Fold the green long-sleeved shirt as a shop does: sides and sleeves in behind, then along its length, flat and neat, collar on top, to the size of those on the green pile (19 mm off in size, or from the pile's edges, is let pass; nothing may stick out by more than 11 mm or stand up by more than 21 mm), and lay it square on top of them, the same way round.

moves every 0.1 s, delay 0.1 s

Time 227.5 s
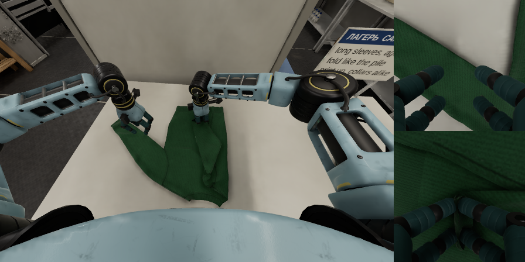C558 R504627349501599515524514404000t518491628i519506627m481507628r481491628e568553305 L444610323500600500600500492030t518523631i519477631m481477631r481523631e385556274 E500557

R500500500497500501500t501517491i500477486m500476485r500526484
R500500501497500501500t501515493i500480489m500479488r500522487
R500499501t501511496i500486494m500485493r500517492
R500499502498500500500t500509497i500489495m500488494r500514493
R500499502498500500500t500505498i500493497m500492497r500509496
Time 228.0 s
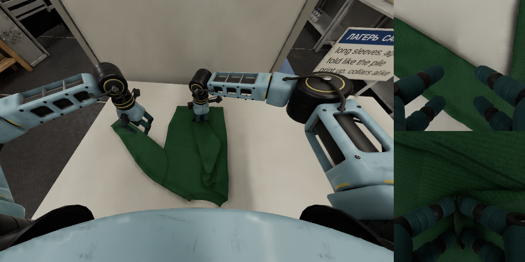C558 R503628349500599511524510403000t518490629i519507628m481508628r481491629e567554305 L444610323500600500600500492030t518523631i519477631m481477631r481523631e385556274 E500557

R500499503498500500500t500496500i500504501m500503501r500498500
R500499503t501491502i500512503m500511503r500490502
R500499504498500500500t501490502i500514503m500513503r500489502
R500499504t500491502i500512503m500512503r500489502
R500499505t500496500m500507501r500494501
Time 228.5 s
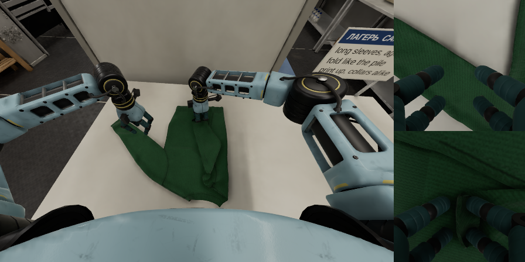C558 R503627351501600508524508403018t519482631i519516630m481516630r481483630e565555305 L444610323500600500600500492030t518523631i519477631m481477631r481523631e385556274 E500557

R499499506499500500500i500503501m500504501
R499499508498500501500m500503500
R498500511
R497500513498500500500
R497500515
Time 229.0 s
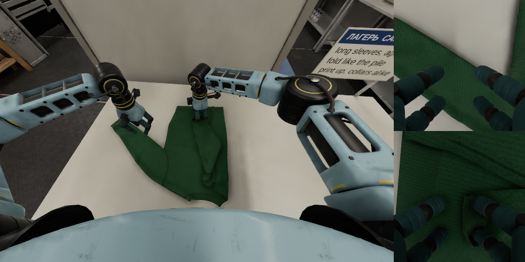C558 R502627354500600505524505403025t519480631i519521631m481522631r481479631e562556305 L444610323500600500600500492030t518523631i519477631m481477631r481523631e385556274 E500557

R497500515499500500500
R498499514m500499500
R498499512t500499501i500501500r500499500
R499497509
R499494507t500498500
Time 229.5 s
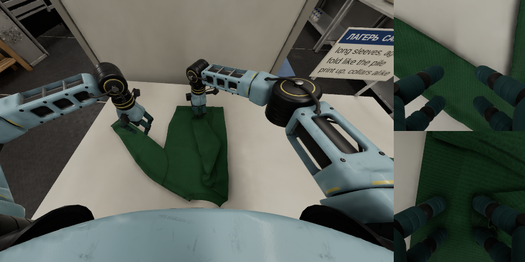C558 R501627360500600504524503403026t519479631i519521631m481522631r481479631e555557305 L444610322500600500600500492030t518523631i519477631m481477631r481523631e385556274 E500557

R500489505502499500500t500499500i500501500r500499500
R500484504503498500500t500499500i500502500m500501500r500498500
R501481502t500499500
R501481500502497500500t500498500m500502500r500498500
R502481495501494500500
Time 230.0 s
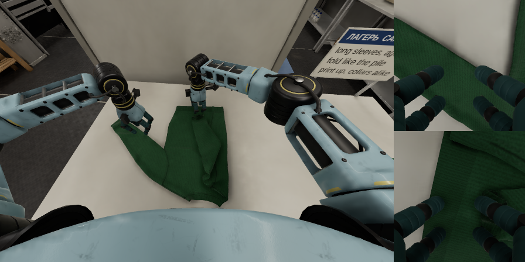C558 R500623362500600506525506403029t519477631i519523631m481522631r481477631e553555305 L444610322500600500600500492030t518523631i519477631m481477631r481523631e385556274 E500557

R503481489501490499500t500498500i500502500m500502500r500498500
R506481479500485499500r500499500
R509480470499481499500t500499500m500502500r500498500
R511481463499477499500t500499500r500499500
R512482460498476499500t500499500i500501500r500499500e533483497
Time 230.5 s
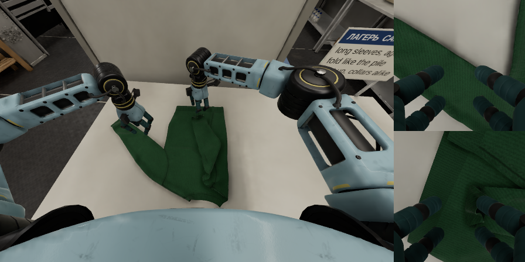C558 R502615356500600507541506409034t519475631i519525632m481525631r481475631e560551305 L444610322500600500600500492030t518523631i519477631m481477631r481523631e385556274 E500557

R511484462498477498500m500501500r500499500e528485496
R510487467498480498500
R507492477498486499500
hold
R502498494
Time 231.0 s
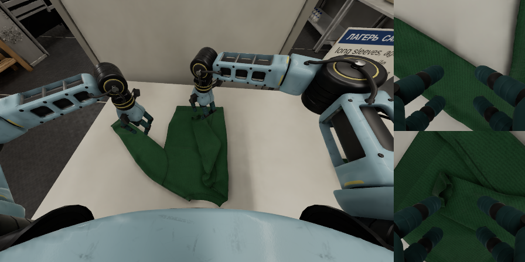C558 R505610344500600506564504423035t519474631i519526632m481526631r481474631e571546304 L444610323500600500600500492030t518523631i519477631m481477631r481523631e385556274 E500557

hold
R501499498
hold
B500501499
B500509491
B501522477
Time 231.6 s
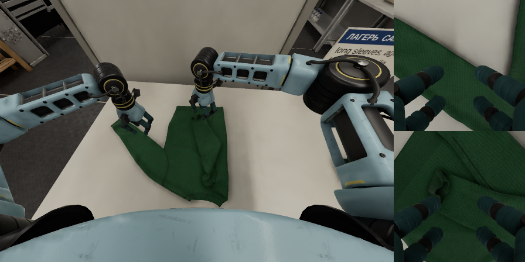C558 R506610343500600505565503424035t519474631i519526632m481526631r481474631e572545304 L444610323500600500600500492030t518523631i519477631m481477631r481523631e385556274 E500557

B503537462
B504546454
B504548453
B503542458
L503499499 B502529470
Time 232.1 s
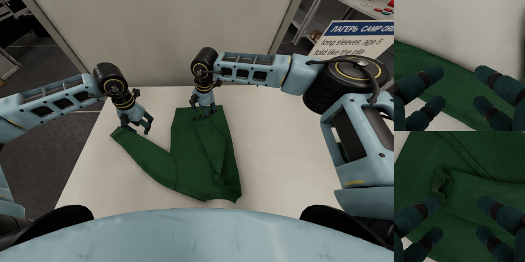C558 R506610343501600505565503424035t519474631i519526632m481526631r481474631e574545305 L444611323501600500600499492030t518523631i519477631m481477631r481523631e387556272 E500557

B501513486
hold
hold
hold
hold
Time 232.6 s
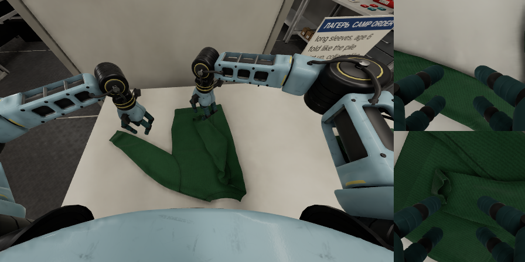C558 R506610343500600505565504424035t519474631i519526632m481526631r481474631e572545304 L444610323500600500600500492030t518523631i519477631m481477631r481523631e384556274 E500557

hold
hold
hold
hold
R497499492500497500500 L504499504501499500500
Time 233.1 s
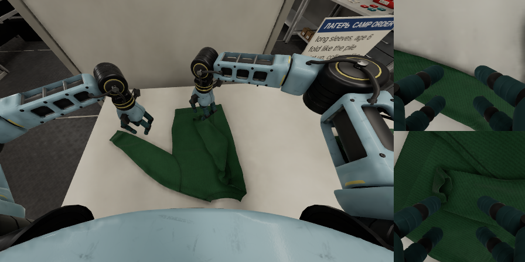C558 R506610343500600505565503424035t519474631i519526632m481526631r481474631e572545304 L444611323500600500600500492030t518523631i519477631m481477631r481523631e385556274 E500557

R493500484499493500500t500499500i500501500m500501500r500499500 L507500510503499500500i500501500
R488500475499489500500 L511500517504498501500
R484500468498486500500i500502500 L515500522505497501500m500501500r500499500
R481500462498483500500t500499500m500501500 L518500527506497501500
R478501458498481500500m500501500r500499500 L520500531508496500500t500499500
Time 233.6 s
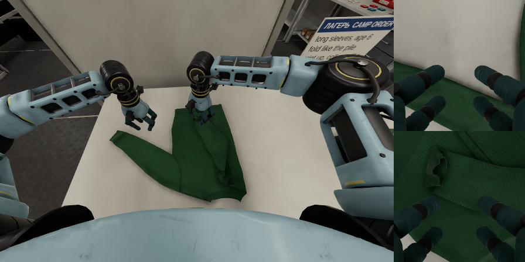C558 R502610336500600504573502432037t519473631i519527632m481527631r481473631e572545304 L447611328499600503600501495029t518523631i519478631m481477631r481523631e387557277 E500557

R476501454498479500500 L521500533508496500500
R475501452498478500500t500499500m500501500r500499500 L522500534509496500500t500498500i500501500m500502500r500498500
R475501451498478500500 L522500534509496501500t500499500m500501500r500499500
R476502452498479500500 L523500533509496501500t500499500
R477502454498480500500 L522501531508496500500
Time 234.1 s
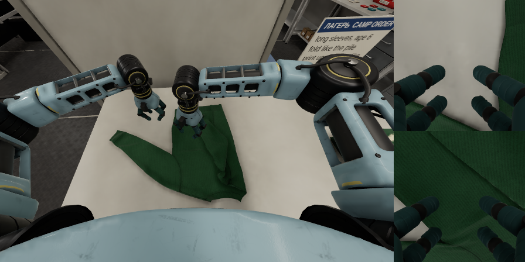C558 R492611318500600501589501455039t519472631i519527632m481527631r481472631e568545304 L455611342498599513600502500027t518521631i519478631m481479631r481521631e395558286 E500557

R478502457499482500500 L521501529508496500500
R480503460499483500500 L519502526507497500500
R481504463500484500500 L518503524507497500500i500501500r500499500
R482505464500485500500 L517504523507497500500
R482507464500485500500 L518506522506497500500
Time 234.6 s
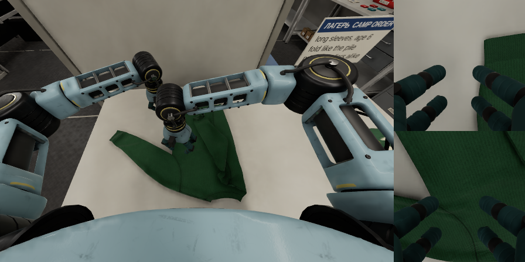C558 R484612303500600501597500478039t519472631i519527632m481528631r481472631e560546305 L462612353497598522600502505026t518521631i519479631m481479631r481521631e404559292 E500557

R483509464499485500500 L518507521506498500500
R483510465499485501500 L517509520506498500500m500501500
R483510467499486501500 L516509520506498500500
R484510468500487501500 L516509518506498499500
R486510471500488500500 L515509516505498499500
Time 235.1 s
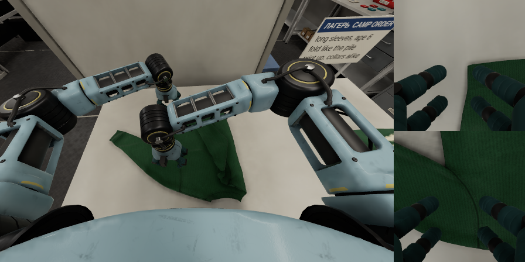C558 R477616289500600500600500497039t519472631i519527632m481528631r481472631e552548305 L468615362496596529600501509025t518521631i519479631m481480631r481520631e411560297 E500557

R488510474500490500500 L513508514505498499500
R490509479500492500500 L510508512
R492507483500494500500 L509506509503499500500
R495504489 L506504505
hold
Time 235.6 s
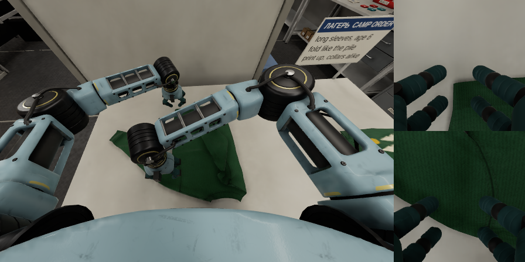C558 R472619281500600500600500509039t519472631i519527632m481528631r481472631e544550303 L473619367496594533599500511025t518521631i519479631m481480631r481520631e417562299 E500557

R500500497500499501500
hold
R501500499
hold
hold
hold
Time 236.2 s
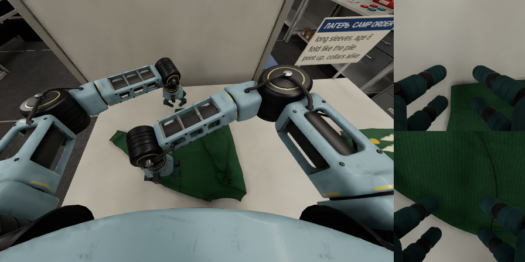C558 R472620280500600500599500511039t519472631i519527632m481528631r481472631e543550303 L473619368496594534599500511025t518521631i519479631m481480631r481520631e418562299 E500557

hold
R500500499
hold
hold
R501500499
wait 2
R501504499 L500503499
R501508499 L500507498
R501513499 L499511498
R501516500 L499514498
R500517500 L499515498
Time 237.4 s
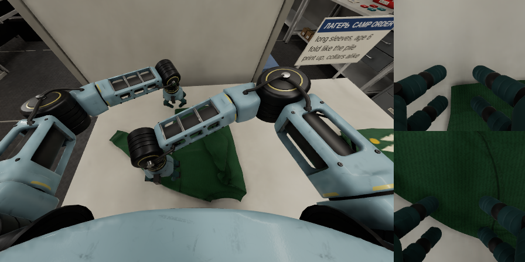C558 R472622280500600500599500511039t519472631i519527632m481528631r481472631e543551303 L473621368496594534599500511025t518521631i519479631m481480631r481520631e418563299 E500557

R500516499 L499514498
R501515499 L500513498
R501512499 L500511498
R501510499 L500509499
R501507499 L501507499
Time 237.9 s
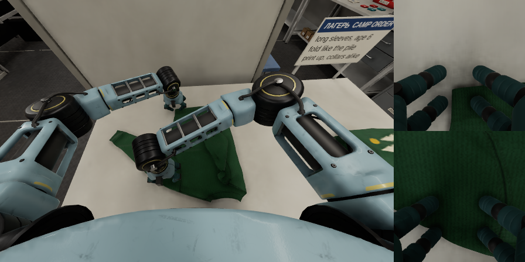C558 R472628280500600500599500511039t519472631i519527632m481528631r481472631e542554303 L472626367496594534599500511025t518521631i519479631m481480631r481520631e418565298 E500557

hold
R501504499t500501500i500498500m500499500r500501500 Lt500499500m500501500r500499500
R502504499t500505499i500493499m500494499r500506499 L501502499i500501500
R504503500t500509498i500487497m500488497r500513497 L502502499i500500501r500501501
R505503500t500514496i500479493m500479494r500521494 L503502499t500496499i500505499m500506499r500495499
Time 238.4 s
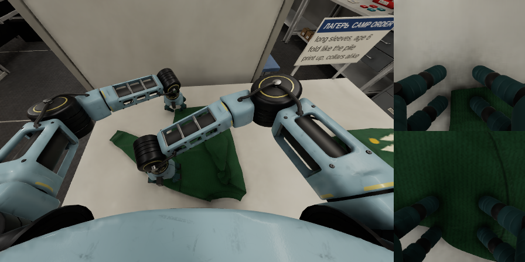C558 R472629280500600500599500511037t519473631i519526631m481527631r481473631e542554303 L472628368496594534599500511024t518520631i519480631m481480631r481519631e418566299 E500557

R505503500t500518494i500473489m500473490r500526490 Lt500492497i500511496m500511496r500490497
R504502500i500480492m500480492r500520492 L503502499t500488495i500518493m500518493r500484494
Rt500507499i500491498m500491498r500509498 Lt500491497i500514495m500514495r500487496
R503500499t500502501i500499501m500497500r500503500 L502501499t500492497i500512495m500512495r500488495
R503500499t500501502i500501502m500499501r500502501 L502500499t500505504i500492505m500492504r500508504
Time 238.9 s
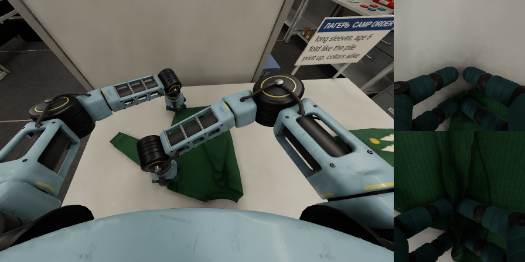C558 R473630280499600500599501511001t519488627i519506626m481508626r481491627e544554303 L473628367496594534599500511000t518509627i519495626m481492627r481509627e419566299 E500557

R504500499t500500501i500501502m500500501r500501501 L502500499t500504503i500495504m500498502r500502502
R504501500t500501501m500499501 Li500492505m500492504r500508504
R504501500i500499501r500502500 L502500500t500499500i500501500m500501500r500500501
R504501500t500503500i500497499m500496499r500504499 L502501500t500495498i500508497m500507498r500494499
R504501500t500506498i500492497m500491497r500509496 L503501500t500491496i500515493m500514494r500488495
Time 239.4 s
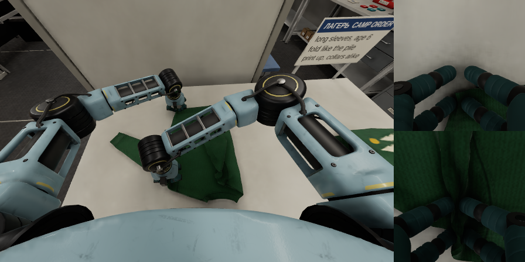C558 R474630280499600500599501511003t519488629i519507628m481509628r481491628e544554304 L474628368496594534599500511007t518512630i519489630m481489630r481510629e419566299 E500557

R504501500t500508497i500489495m500488495r500512495 Li500512495m500512495r500489496
R504501500t500511495i500485492m500484492r500517492 Lt500492497i500513494m500515493r500486494
R504501500t500514494i500481490m500481489r500521489 L502500499t500494498i500509496m500513494r500489495
R504501500t500518491i500475484m500474484r500527483 Lt500489495i500516491m500520489r500481490
R504501499m500474483 L502501500t500488494i500518490m500522488r500480489
